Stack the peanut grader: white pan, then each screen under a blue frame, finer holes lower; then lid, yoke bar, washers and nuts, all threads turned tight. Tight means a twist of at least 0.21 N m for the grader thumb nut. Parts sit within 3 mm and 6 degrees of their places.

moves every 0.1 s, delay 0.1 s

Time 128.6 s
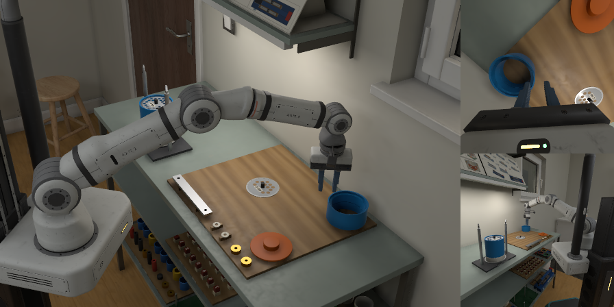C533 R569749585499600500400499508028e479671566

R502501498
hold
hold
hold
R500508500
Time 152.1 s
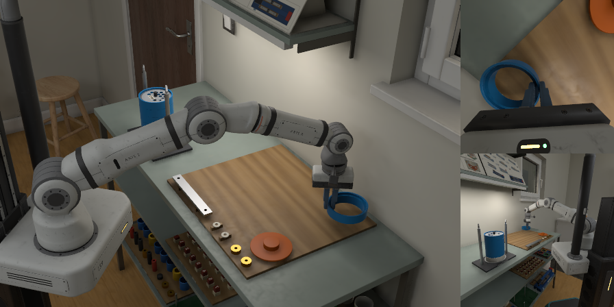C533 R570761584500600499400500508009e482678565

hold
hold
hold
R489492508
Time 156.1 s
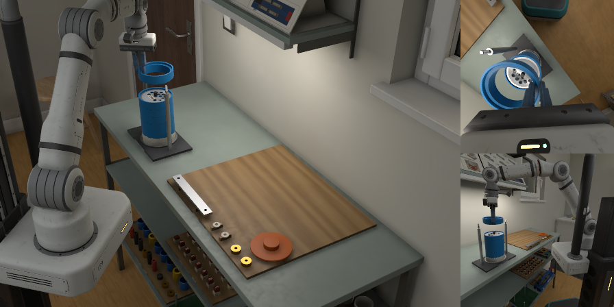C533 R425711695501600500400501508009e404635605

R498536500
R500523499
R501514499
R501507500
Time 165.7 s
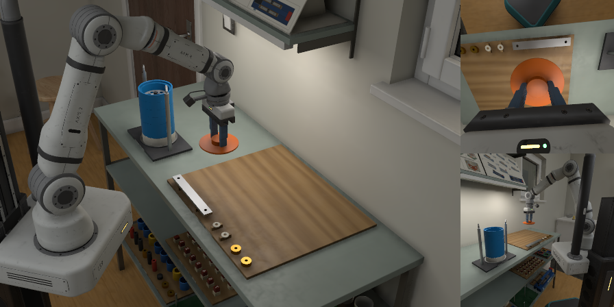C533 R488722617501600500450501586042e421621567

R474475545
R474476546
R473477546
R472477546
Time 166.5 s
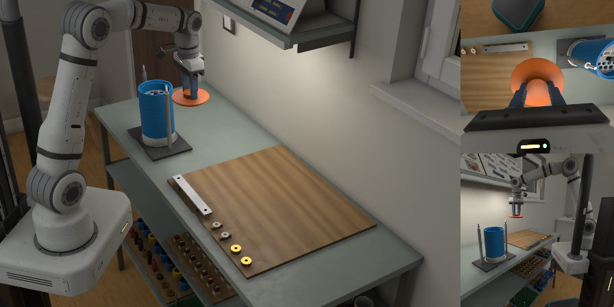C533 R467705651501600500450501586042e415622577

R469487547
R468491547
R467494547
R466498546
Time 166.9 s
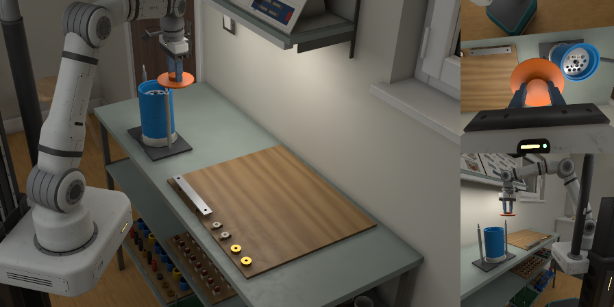C533 R455700670500600499450501587042e413625587

R466501545501500501500
R468507541
R472512536
R479522526
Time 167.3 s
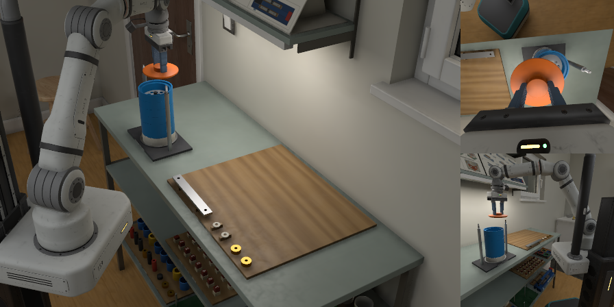C533 R441701687500600500450500587042e410631599

R487530516
R494534507
R498531502
R500519501
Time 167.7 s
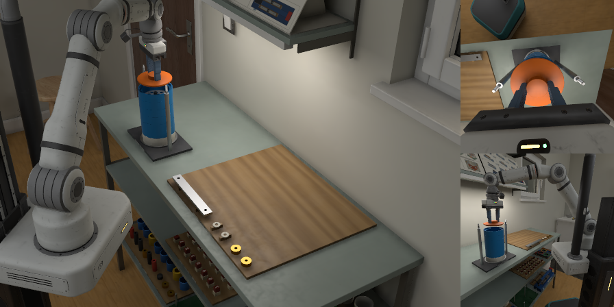C533 R437713693500600500450500586042e409636605

R500507500
hold
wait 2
R500503500
R499506500
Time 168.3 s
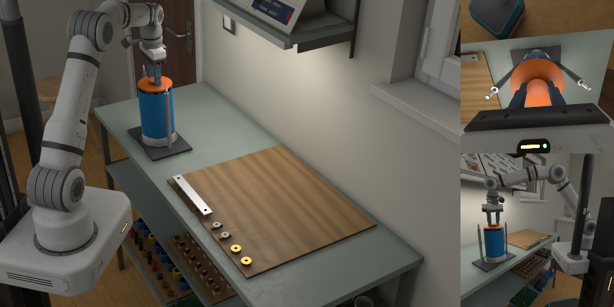C533 R436717693500600500450500586042e409637606

R499508500
R500507500
hold
R500501500500500500518
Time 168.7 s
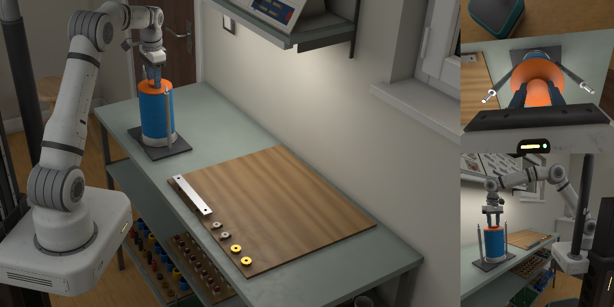C533 R436719693500600500450500586042e410637607

hold
hold
hold
hold
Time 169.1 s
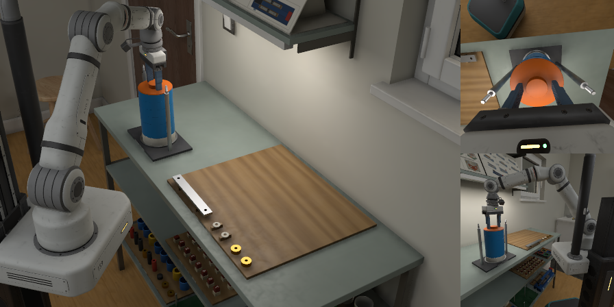C533 R436720693500600500450500586060e410637607

hold
R500489499
R500479497500500500482
R498476487
R496484474
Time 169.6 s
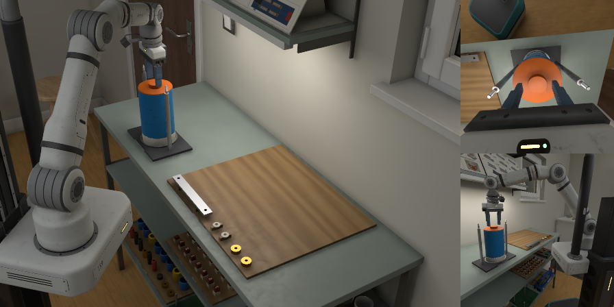C533 R436714692500600500450500586052e409635604

R496491459
R497496450500499500500
R501501450500496500500
R504505457499492500500
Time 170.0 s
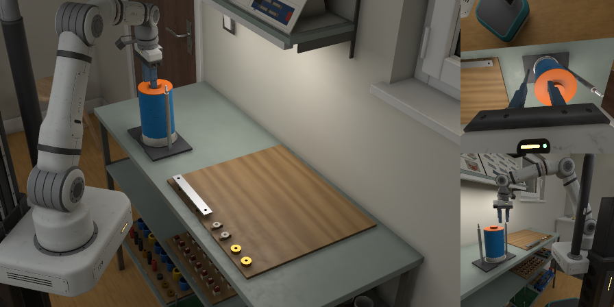C533 R435712674500600501448499585042e406625589

R508508465499487500500
R509509469499483499500
R510510470500481499500
R511512471500481500500
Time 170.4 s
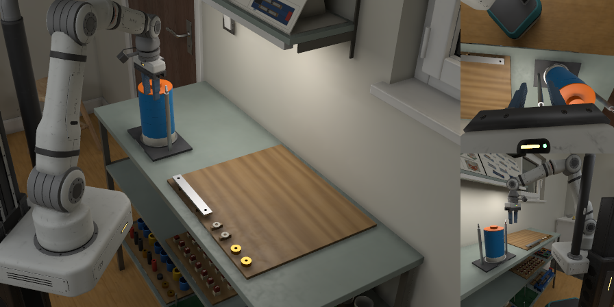C533 R438715662500600500433500575042e405622582

R512513472500481500500
R513513473500481500500
R513513473500481499500
R514514474499481499500
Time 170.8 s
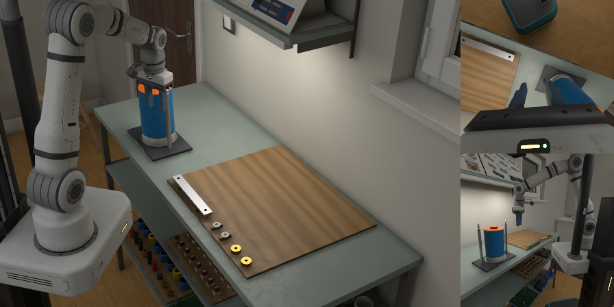C533 R443720651500600501416499554042e406620576

R515514474499480499500
R514515474500480500500
R514515474500481500500
R514515474500481500500
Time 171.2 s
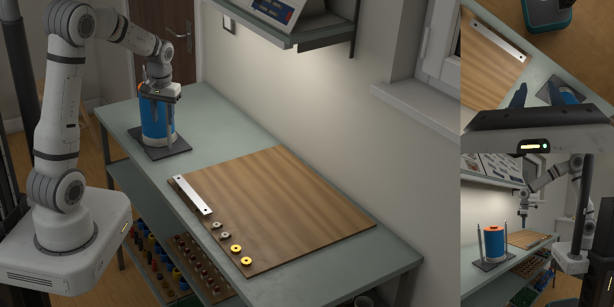C533 R448726640500600501404500529042e407618572

R515514475500481499500
R515514474500481499500
R515515474499480499500
R515515474499480500500
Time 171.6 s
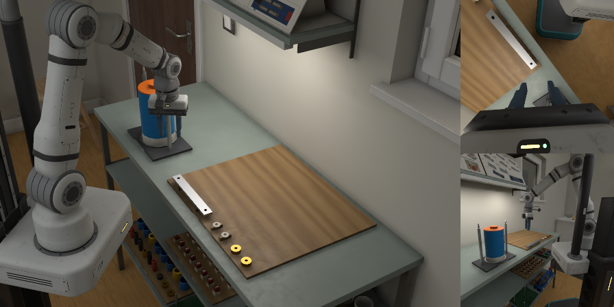C533 R454732630500600501400500503042e409618569

R515515475500481500500
R514515474500481499500
R514515475500481499500
R515516475499481499500
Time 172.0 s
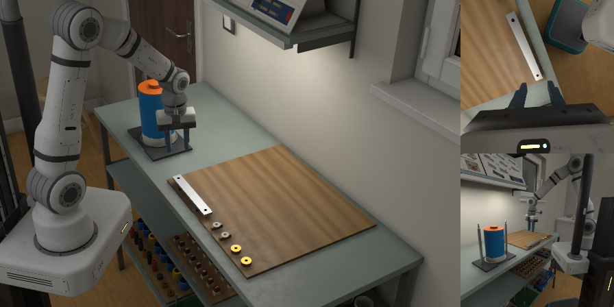C533 R460738619500600500403500476042e412618568

R516516474499481500500
R516517472500482500500
R518521468500488500500
R520526464500494499500
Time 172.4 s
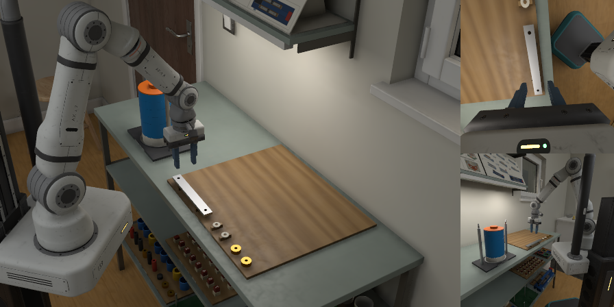C533 R466745609499600500412500452042e416619567

R519527468
R514523476
R507513487
hold
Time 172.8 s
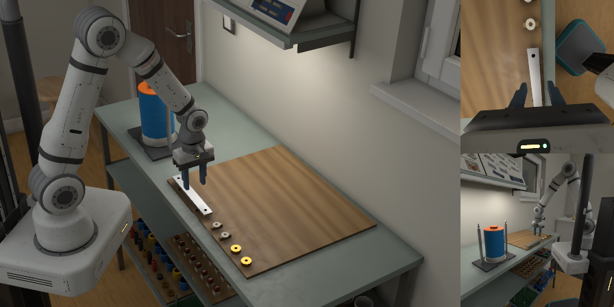C533 R473755597500600501414500450042e425622567

hold
hold
hold
R501510502
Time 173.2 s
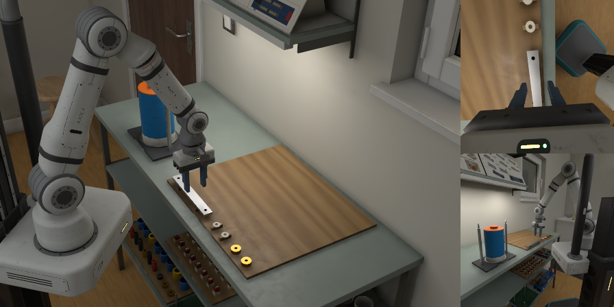C533 R473755597500600500414500450042e425622567

R502520503
R503528503499501500500
R502528502
R500523501
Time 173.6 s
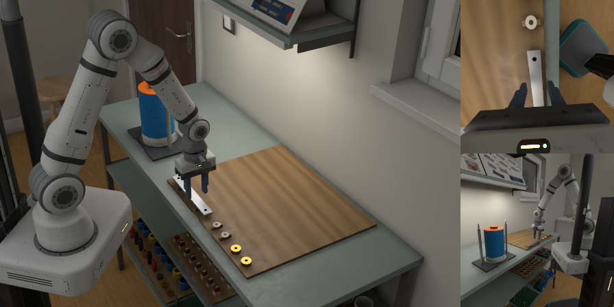C533 R474764598500600500413500450042e432626572

R500516501
R500508500
R500503500
hold
